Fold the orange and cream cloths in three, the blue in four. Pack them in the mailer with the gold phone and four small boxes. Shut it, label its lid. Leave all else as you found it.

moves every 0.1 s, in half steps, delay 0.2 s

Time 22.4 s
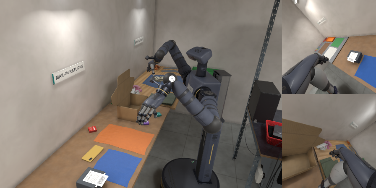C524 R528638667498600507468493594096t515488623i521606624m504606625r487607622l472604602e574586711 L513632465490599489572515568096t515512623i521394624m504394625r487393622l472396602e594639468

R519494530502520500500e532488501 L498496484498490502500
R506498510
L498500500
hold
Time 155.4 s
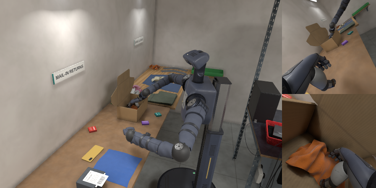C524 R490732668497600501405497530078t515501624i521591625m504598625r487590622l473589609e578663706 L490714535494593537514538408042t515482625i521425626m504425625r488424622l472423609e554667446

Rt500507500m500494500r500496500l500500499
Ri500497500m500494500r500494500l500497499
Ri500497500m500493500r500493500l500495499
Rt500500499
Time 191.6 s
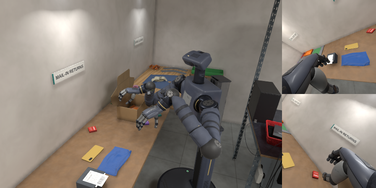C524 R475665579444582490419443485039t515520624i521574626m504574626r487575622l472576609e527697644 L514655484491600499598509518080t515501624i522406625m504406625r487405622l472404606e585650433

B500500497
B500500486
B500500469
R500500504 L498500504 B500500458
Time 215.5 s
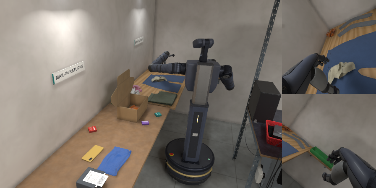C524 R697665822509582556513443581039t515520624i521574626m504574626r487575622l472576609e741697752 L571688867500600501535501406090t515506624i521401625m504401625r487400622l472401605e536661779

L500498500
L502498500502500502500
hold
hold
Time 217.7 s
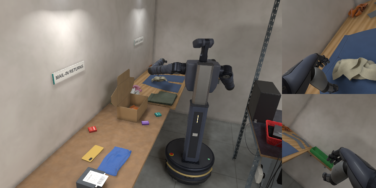C524 R697665822509582556513443581039t515520624i521574626m504574626r487575622l472576609e742697751 L550711867499600501573501432074t516497625i521408626m504408625r487409622l473409609e536669775

L476528498502484502500t500498500m500501500
Lt500488500i500506500m500502500
L500498500500500500500t500499500i500499500
Lt500488500i500505500m500505500
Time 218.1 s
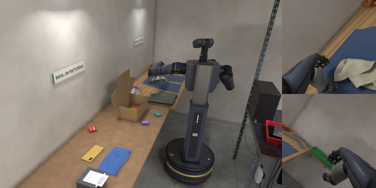C524 R697665822509582556513443581039t515520624i521574626m504574626r487575622l472576609e742697751 L544717867499600501581502442066t515493625i521412626m504412625r487413622l472411609e536671775

Lt500504500i501500500m500501500
L502504500
L502510500i500499500
L502512498
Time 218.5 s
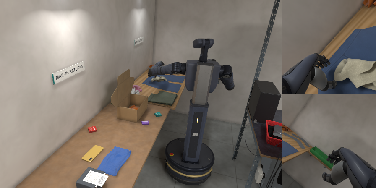C524 R697665822509582556513443581039t515520624i521574626m504574626r487575622l472576609e742697751 L544717867499600501581502442061t515490625i521414626m504414625r487413622l472411609e536671775

L502510498
L502510498
L502512500
L500512500
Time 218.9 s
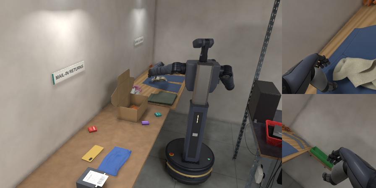C524 R697665822509582556513443581039t515520624i521574626m504574626r487575622l472576609e742697751 L545720867499600501581502441064t515492625i521414626m504414625r487413622l472411609e537672775

L500512500
L500510498
L502510498
L502510500e498496500
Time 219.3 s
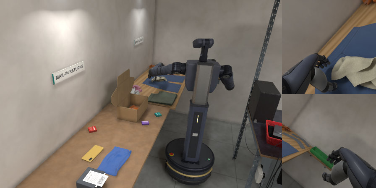C524 R697665822509582556513443581039t515520624i521574626m504574626r487575622l472576609e742697751 L545723867499600501581501441064t515492625i521414626m504414625r487413622l472411609e537673775

L502512500
L500510500
L502512498
L502510498
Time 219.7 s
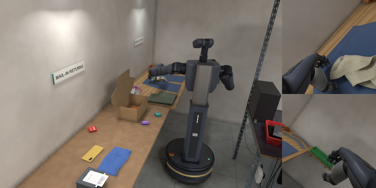C524 R697665822509582556513443581039t515520624i521574626m504574626r487575622l472576609e742697752 L545725867499600501581502441064t515492625i521414626m504414625r487413622l473411609e537673775

L502510500
L502510500
L502512500
L500512500
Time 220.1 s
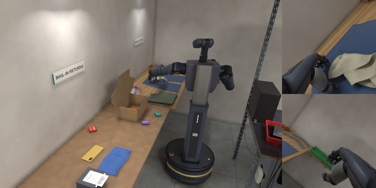C524 R697665822509582556513443581039t515520624i521574626m504574626r487575622l472576609e741697752 L545727866499600501581501441064t515492625i521414626m504414625r487413622l472411609e538674775

L500508500
hold
hold
hold
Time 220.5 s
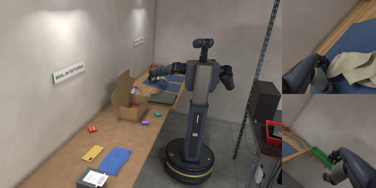C524 R697665822509582556513443581039t515520624i521574626m504574626r487575622l472576609e741697752 L545729867499600501581502441064t515492625i521414626m504414625r487413622l472411609e538675775

Lt500497500i500503500m500505500r500505500l500503500
Ll500503500
Li500503500m500505500r500505500l500502500
Lt500497500i500504500m500505500r500505500l499499499
Lt500497500m500505500r500505500l499497498
Li500504500m500505500r500505500l499495498
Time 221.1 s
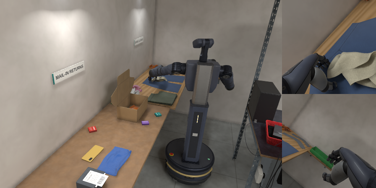C524 R697665822509582556513443581039t515520624i521574626m504574626r487575622l472576609e741697752 L545729867499600501581502441058t515490625i521416626m504418625r487418622l473417611e538675775

Lt500496500i500505500m500505500r500506500l499492498
Li500505500m500505500r500506500
Lt500496500i500506500m500505500r500506500
Lt500495500i500506500m500505500r500506500
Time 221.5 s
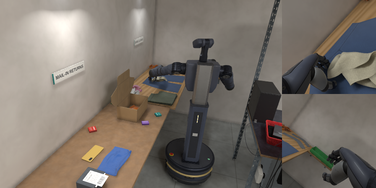C524 R697665822509582556513443581039t515520624i521574626m504574626r487575622l472576609e741697752 L545729867499600501581502441048t515486625i521422626m504425625r487425622l473414610e538675775

Li500507500m500505500r500506500
Lt500495500i500507500m500505500r500506500
Lt500495500i500507500m500505500r500506500
Lt499495500i500507500m500505500r500506500
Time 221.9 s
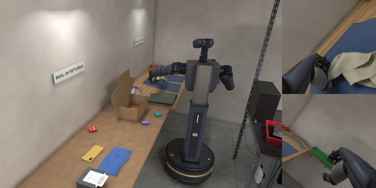C524 R697665822509582556513443581039t515520624i521574626m504574626r487575622l472576609e741697752 L545729867499600501581502441036t516481625i521430626m504431625r487432622l472410609e538675775

Lt499494500i500507500m500505500r500506500
Lt500494500i500507500m500505500r500506500
Lt500494500i500507500m500505500r500506499
Lt500494500i500507500m500506500r500506499
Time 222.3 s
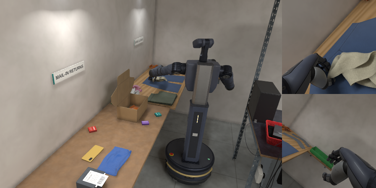C524 R697665822509582556513443581039t515520624i521574626m504574626r487575622l472576609e741697752 L545729867499600501581502441023t515475625i521438626m504437626r487440622l472410609e538675775

Lt500494499i500507499m500506499r500506500
Lt500494500i500508499m500506500r500505500
Lt500494500i500507499m500505500r500505500
Li500506499m500505500r500505500
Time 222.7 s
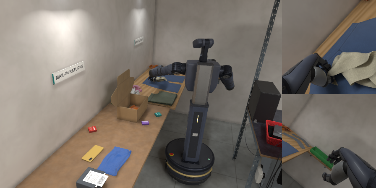C524 R697665822509582556513443581039t515520624i521574626m504574626r487575622l472576609e741697752 L545729867499600501581502441008t515468625i521446626m504444625r488447622l472410609e538675775

Lt500494500m500505500r500504500
Lt500493499m500505500
Lt500492499
Lt501485495i499508497m500504498
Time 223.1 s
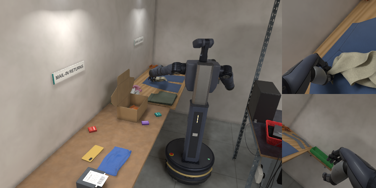C524 R697665822509582556513443581039t515520624i521574626m504574626r487575622l472576609e741697752 L545729867499600501581502441000t515465626i521451625m504449626r488452622l472410609e538675775

Lt502473489i498514494m501507496l501501500
Lt504464483i498519491m501510494
Ll500501500
Li494517492l500502501
